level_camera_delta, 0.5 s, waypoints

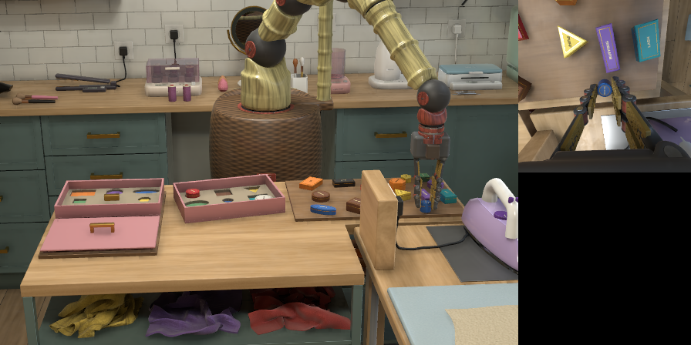R 429 786 1965, -1 100 0, 100 1 -1, 26. Camera 829, 0 34 94, 100 1 0

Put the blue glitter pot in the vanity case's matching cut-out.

R474463504500500500494
